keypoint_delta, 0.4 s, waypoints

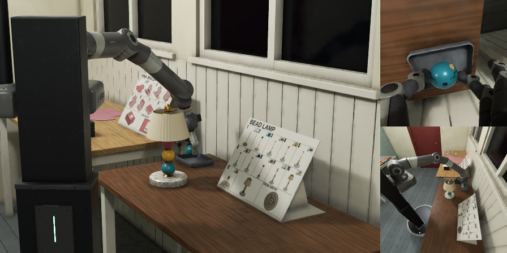R 6 681 2495, 16 97 18, -31 -12 94, 52, tips 0 -39 176, 30 95 176, 0 36 178, -30 95 176. Base. Camera 749, 0 23 97, 100 0 0

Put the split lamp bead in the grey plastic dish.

R500525502497499515505502487t500510498i500500500m500485497r500500500 B501500500
